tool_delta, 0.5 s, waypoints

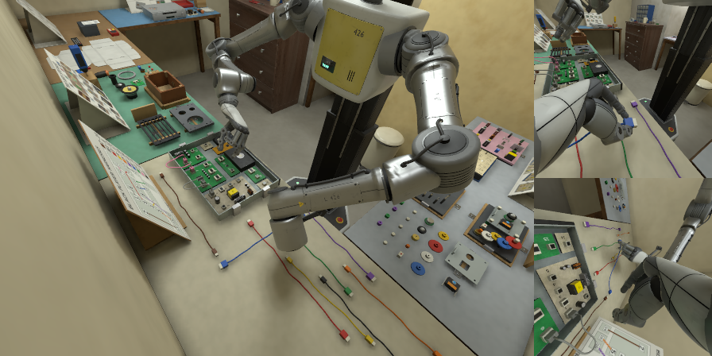R -93 561 621, -38 74 -55, 82 0 -58, 21, tips 14 25 134, 16 76 135, 6 47 80, -11 44 71. L 156 659 442, 53 81 27, 48 -3 -87, 6, tips 16 -33 134, 20 -63 136, 7 -49 67, -11 -47 59. Base. Camera 760, 5 74 67, 100 -7 0

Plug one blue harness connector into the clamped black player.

R501500500501500501499t499500500i500500500m500500500r500500499 L546515391503466487494t502481494i500519493m500500500r500501501 B500500500
